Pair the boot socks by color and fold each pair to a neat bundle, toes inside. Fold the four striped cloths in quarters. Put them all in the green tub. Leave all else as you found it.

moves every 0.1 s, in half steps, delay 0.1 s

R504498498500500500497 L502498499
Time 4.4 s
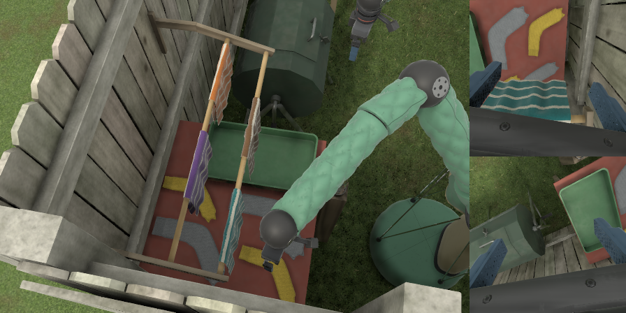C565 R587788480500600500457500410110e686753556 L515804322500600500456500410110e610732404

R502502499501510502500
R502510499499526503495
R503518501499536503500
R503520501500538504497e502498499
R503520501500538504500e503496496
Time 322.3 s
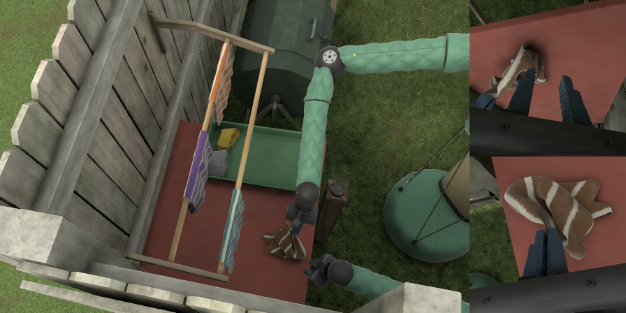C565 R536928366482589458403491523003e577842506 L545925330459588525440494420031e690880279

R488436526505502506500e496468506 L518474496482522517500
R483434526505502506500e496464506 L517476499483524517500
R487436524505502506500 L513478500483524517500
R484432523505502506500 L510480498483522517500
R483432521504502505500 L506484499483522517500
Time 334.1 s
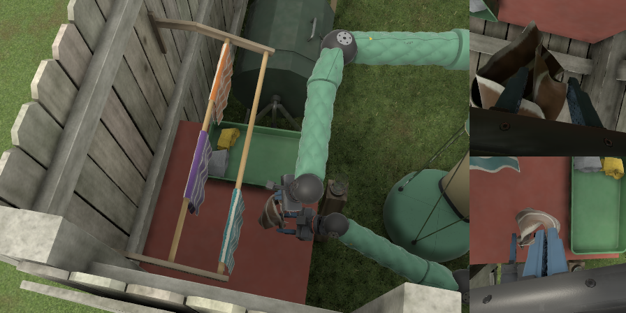C565 R517845375462590522500476597003e576793485 L519897367412543519479500402048e681906309

L555470481500514500500
R505496497500498500500 L548474484500514500500
R504496498500488500500 L537480485500518500500
R501498497500474500500 L528486489500520500500
R500498500498466501500 L523486492501522502500
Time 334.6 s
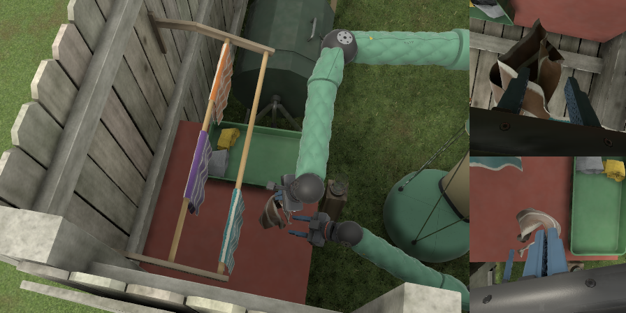C565 R518845375461590520494476597003e576793485 L531892363415543531466500406045e688901297

R501498502498466501500 L522488494503522501500
R502496504500468500500 L519488493503522501497
R503496501500466500500 L519490493500522500500
R503496501500466500500 L516490492500522500500
R503496501500466500500 L514490493501522502500
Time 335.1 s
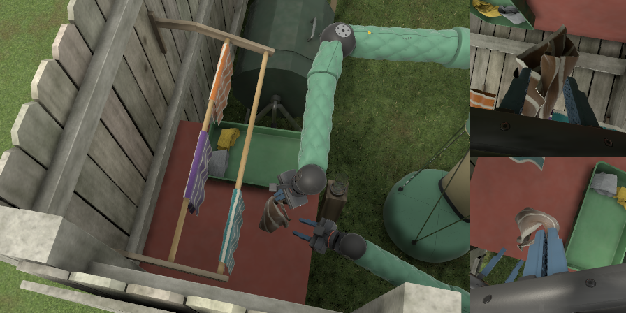C565 R517845375457590507465476590003e576794493 L535889361422542547448500414042e692893286

R504496503500466500500 L509494496501522502500
R504496505500468500500 L507494497500520500500
R504496503498480501500 L505496497500514500497
L505498502500506500497
L503498501500500500497
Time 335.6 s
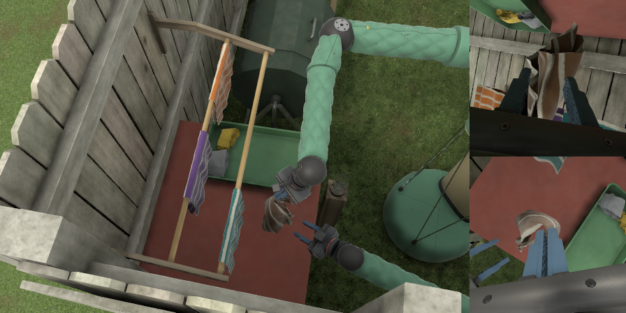C565 R517845375456590496445476580003e576795499 L537889359430541559436500423041e692887282

hold
L503496501
hold
hold
hold
